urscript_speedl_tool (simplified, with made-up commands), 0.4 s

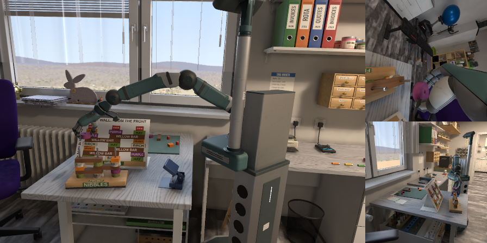R -464 342 1095, -31 87 39, -77 0 -63, 40, tips 15 19 124, 24 74 125, 7 73 125. Base. Camera 1341, 1 23 97, 100 -4 0

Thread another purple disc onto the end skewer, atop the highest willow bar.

speedl(in_tool([0.052, 0.054, 0.038, -0.01, 0.00, -0.06]), a=5)
rq_move(189)
set_thumb([0.000, -0.012, 0.004])
set_index([0.000, 0.007, 0.002])
set_middle([0.000, 0.006, 0.004])
set_base([0.000, 0.000, 0.000])
